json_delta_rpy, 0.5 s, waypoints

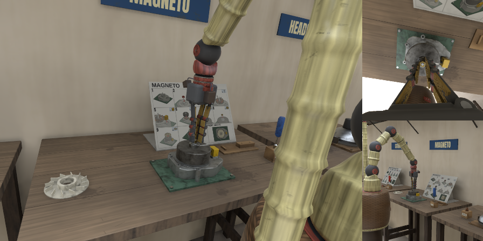R 475 206 134, 0 1 -100, 56 -83 -1, 16. Base. Camera -219 340 405, 95 -11 -30, -8 -99 10

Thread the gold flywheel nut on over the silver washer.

{"arm": {"position": {"x": 1.3, "y": 0.1, "z": -1.0}, "rotation": {"roll": -0.1, "pitch": 0.1, "yaw": 0.5}, "grip": 0.20}}
